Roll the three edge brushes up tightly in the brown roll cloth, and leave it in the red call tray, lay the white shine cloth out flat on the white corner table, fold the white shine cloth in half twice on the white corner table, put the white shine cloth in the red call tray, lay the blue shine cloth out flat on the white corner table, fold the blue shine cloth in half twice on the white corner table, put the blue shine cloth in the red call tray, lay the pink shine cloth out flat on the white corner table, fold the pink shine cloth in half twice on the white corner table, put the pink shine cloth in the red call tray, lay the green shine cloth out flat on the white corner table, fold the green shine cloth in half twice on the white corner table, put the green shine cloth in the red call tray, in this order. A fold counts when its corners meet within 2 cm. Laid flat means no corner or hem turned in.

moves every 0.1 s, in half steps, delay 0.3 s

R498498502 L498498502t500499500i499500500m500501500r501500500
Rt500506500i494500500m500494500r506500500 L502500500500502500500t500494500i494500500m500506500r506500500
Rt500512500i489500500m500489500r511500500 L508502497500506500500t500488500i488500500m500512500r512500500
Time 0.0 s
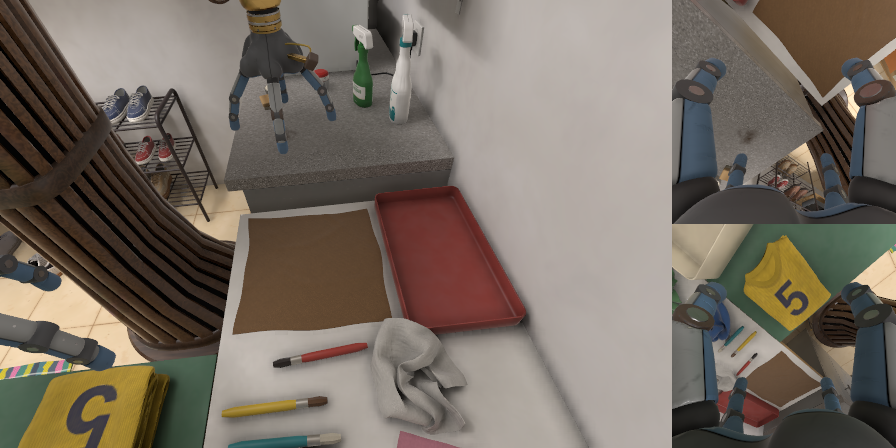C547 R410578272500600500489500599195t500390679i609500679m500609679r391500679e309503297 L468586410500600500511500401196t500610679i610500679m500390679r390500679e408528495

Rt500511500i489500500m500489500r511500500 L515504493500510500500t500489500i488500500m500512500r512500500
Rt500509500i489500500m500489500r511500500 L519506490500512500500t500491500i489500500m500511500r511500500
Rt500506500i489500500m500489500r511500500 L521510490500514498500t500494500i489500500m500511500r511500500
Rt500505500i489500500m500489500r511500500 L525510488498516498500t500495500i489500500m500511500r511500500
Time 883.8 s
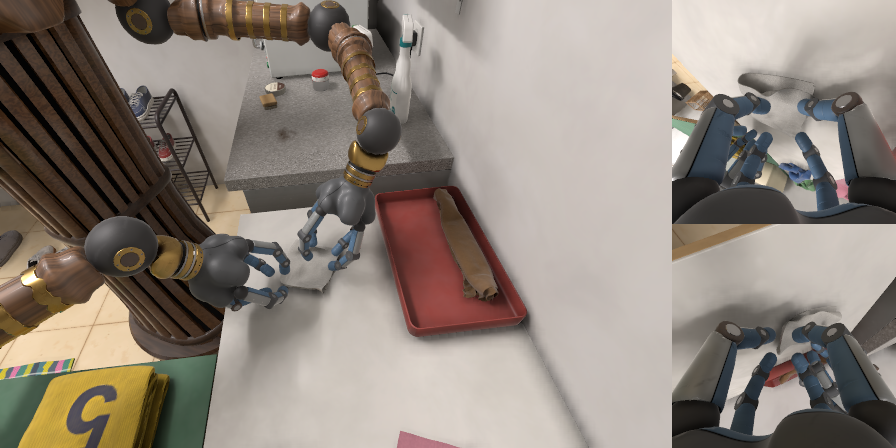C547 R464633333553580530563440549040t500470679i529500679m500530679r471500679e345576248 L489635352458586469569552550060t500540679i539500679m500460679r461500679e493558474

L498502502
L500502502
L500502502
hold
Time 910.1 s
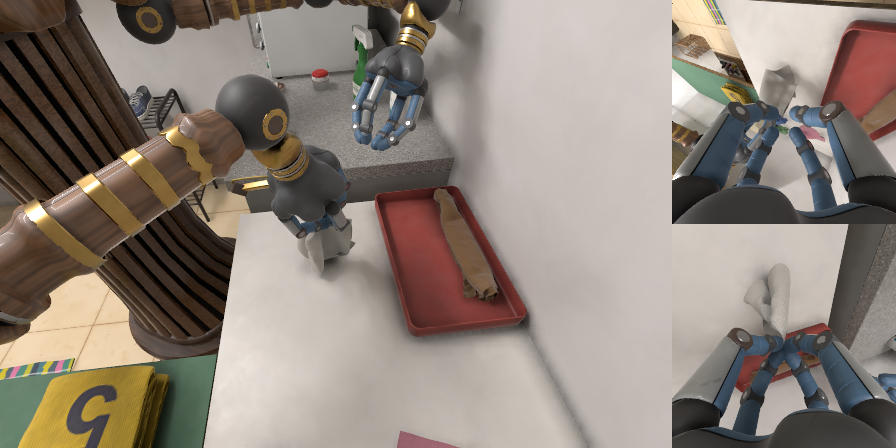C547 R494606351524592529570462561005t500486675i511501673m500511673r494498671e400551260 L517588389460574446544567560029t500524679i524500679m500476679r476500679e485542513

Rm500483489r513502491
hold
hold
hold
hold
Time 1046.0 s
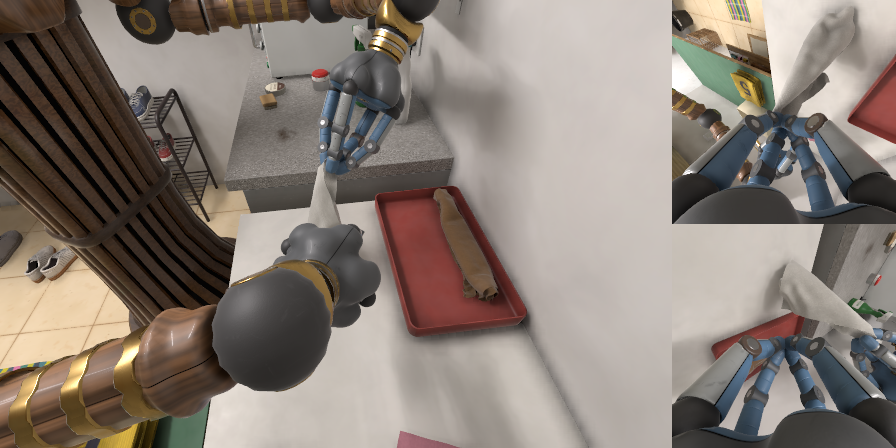C547 R501597321516569571553434552002t500490679i511502681m500513681r489501681e388572257 L498579359455575452534565568000t500506678i511498681m496491683r487501681e492545489

hold
Rt500504498 L498498502
Ri494500496m500492495
Rr507499496
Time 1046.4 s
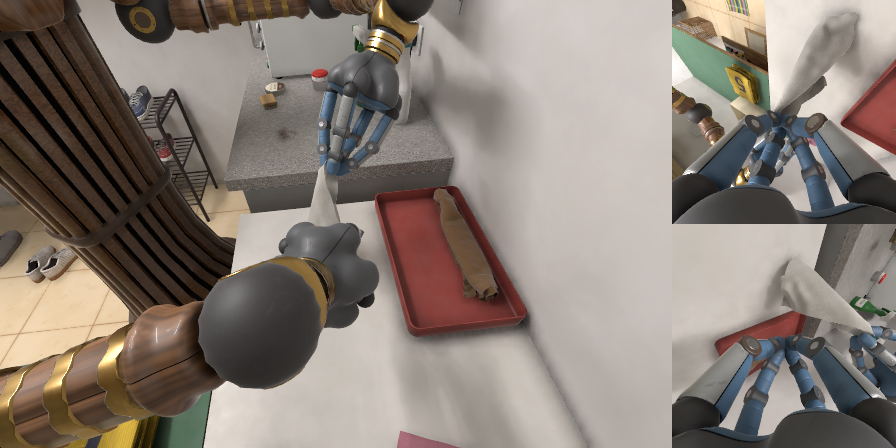C547 R501597320518569570553434552002t500490679i511502680m500512681r489501681e387572257 L498579359456576451530563572000t500506677i511498681m496491683r487501681e492544490

hold
hold
Rt500503498m500492496r506500496
hold
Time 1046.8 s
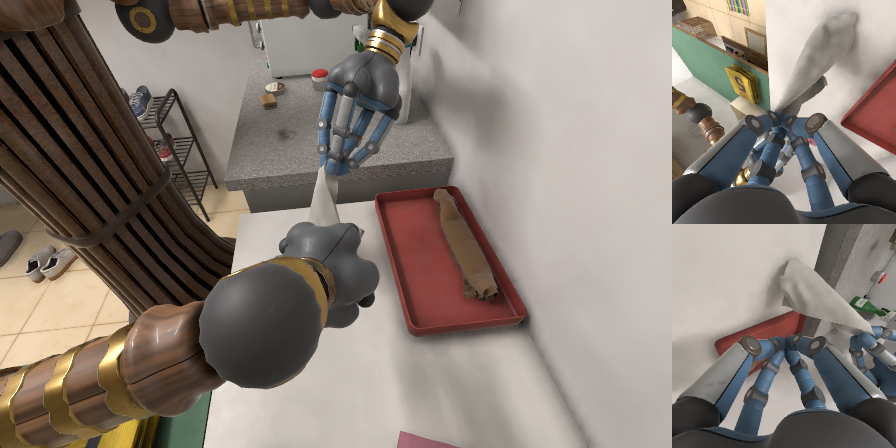C547 R501597320518569570553434552002t500490679i511502680m500512680r489501680e387572257 L498579359456576451530563571000t500506677i511498681m496491683r487501681e492544490

hold
Rt500503498
Ri494499497
hold
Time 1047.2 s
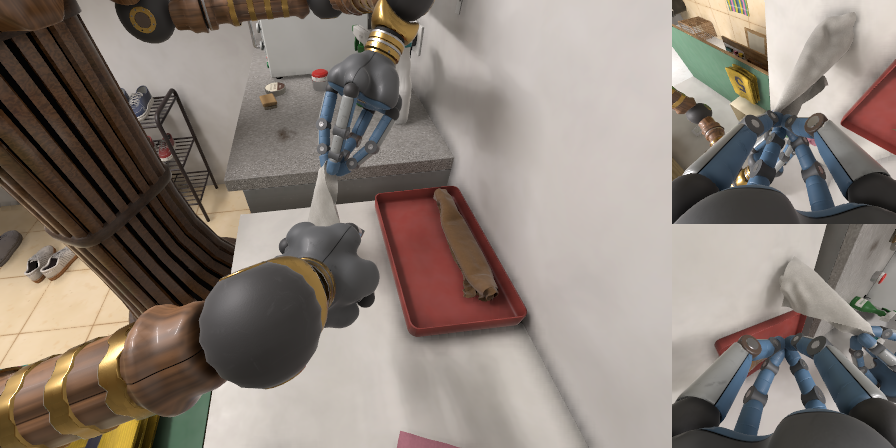C547 R501597320518569570553434552003t500490679i511501680m500512680r488501680e387572257 L498579359456576451530563571000t500506677i511498681m496491683r487501681e492544490

Rt500503498
R500498504500496498500t500501498i497500497m500495496r503500497
R503502508500490498500t500492500i506500499m500505498r494500499
R505506510498486498500t500481501i517500500m500516499r483500500
R507506509498482496500t500481500i520500500m500519499r480500500
R507506509500478494500t500487500i515500501m500515501r485500501
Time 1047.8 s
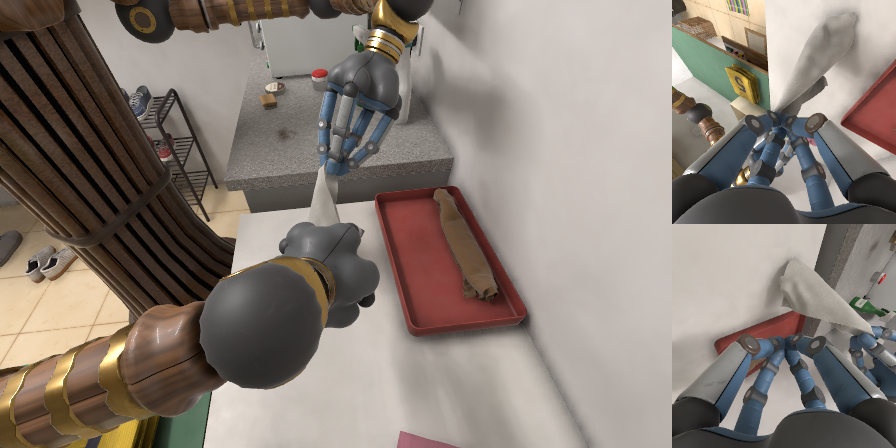C547 R501597320517569570552433554004t500489678i512501679m500512680r488501679e389572258 L498579359456576451530563571000t500506677i511498681m496491683r487501681e492544490

R509508511500476494500i507500500m500507501r493500500
R509510513498472494500t500499500r499500500
R509512515498470494500t500501500i499499500m500499500
R511512515498468494500r501499500e555484532
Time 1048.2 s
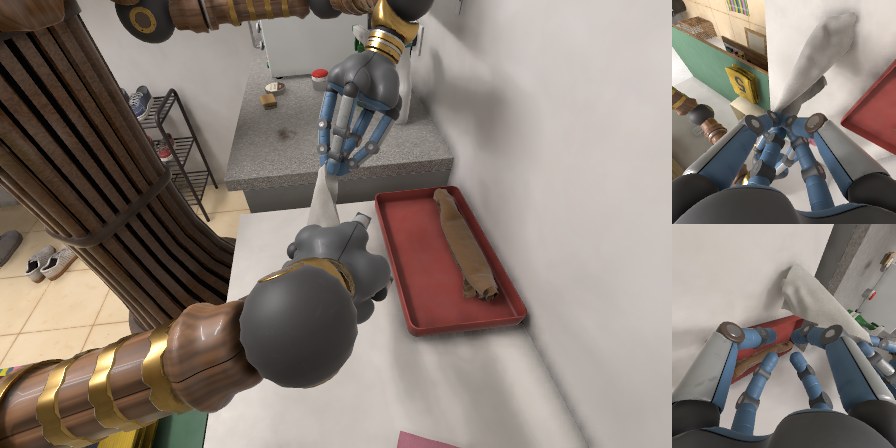C547 R503599322508569572541432561040t500470678i530501679m500530679r470501679e396572262 L498579359456576451530563571000t500506677i511498681m496491683r487501681e492544490

R511512515497468492500t500502500r501499500
R511512515497466492500i499500500m500499500r501499500
R511514517500466494500i499500500m500499500r501500500
R511516517500466494500m500499500r501500500
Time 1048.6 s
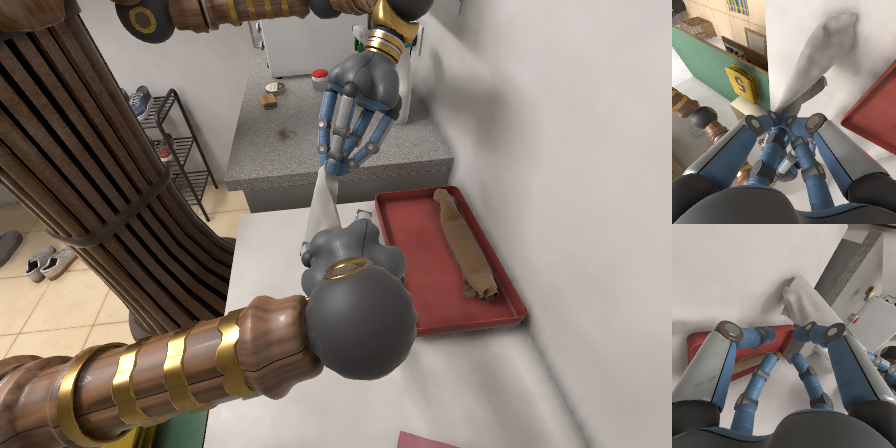C547 R505602324494570571522431569040t500470678i530500679m500530679r470500679e407569268 L498579359456576451530563571000t500506677i511498681m496491683r487501681e492544490

R511516517498466494500i499500500r501500500
R512516519498468494500t500501501i499500500m500499500r501500500e562478553
R510516519498470496500r501500500e561478555
R508516519498470496500e555482558
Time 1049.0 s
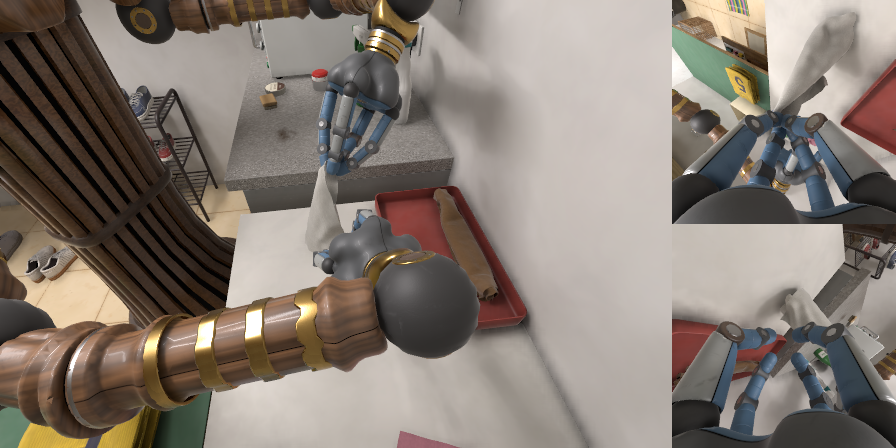C547 R507606327480570568500430572038t500471678i529500679m500529679r471500679e419567277 L498579359456576451530563571000t500506677i511498681m496491683r487501681e492544490

R508516519498472496500
R506516520498476498500
R504516520498478500500
R502516520498480502500
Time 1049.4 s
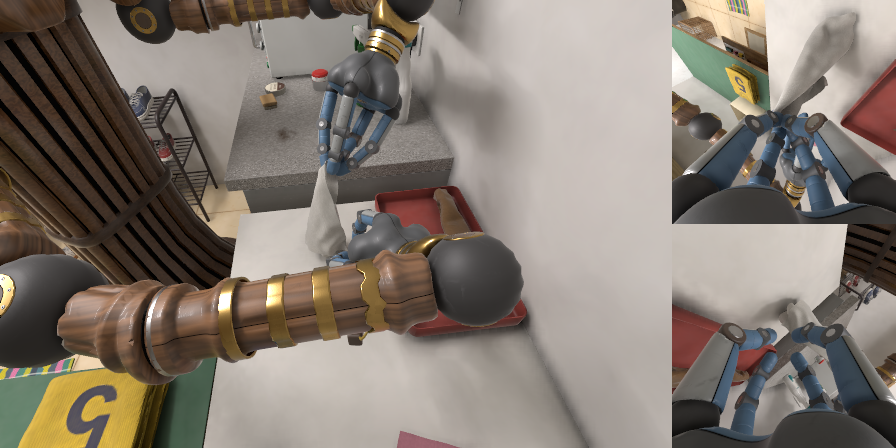C547 R510610331466571561481431570036t500472679i528500679m500528679r472500679e429564288 L498579359456576451530563571000t500506678i511498681m496491683r487501681e492544490

R500518520498484504500
R498520520498490506500e534490553
R496520520499492508500e530484554
R494520523499494510500e533482560
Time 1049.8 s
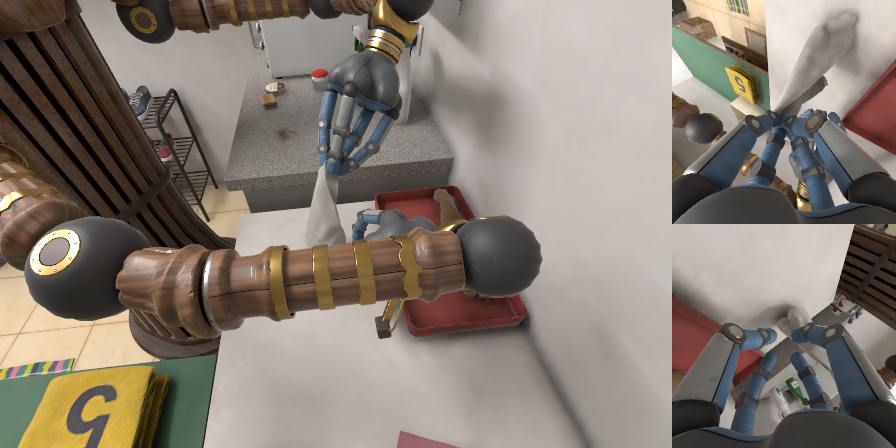C547 R511614335456571555470431566036t500472679i528500679m500528679r472500679e437563298 L498579359456576451530563571000t500506678i511498681m496491683r487501681e492544490

R492522527497498512500e535486563
R490522527497500512500e535490563
R488522527499500512500e533494568
R488518523499500510500e525502560
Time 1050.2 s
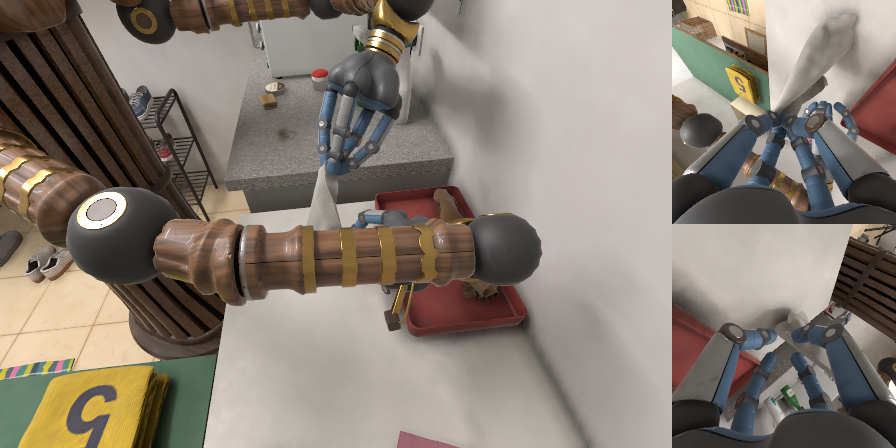C547 R510619340448568552472429565036t500472679i528500679m500528679r472500679e443559307 L498579359456576451530563571000t500506678i511498681m496491683r487501681e492544490

R489510519498500506500e513510543
R487508515e508510521
R483504511e502506500
R481500508
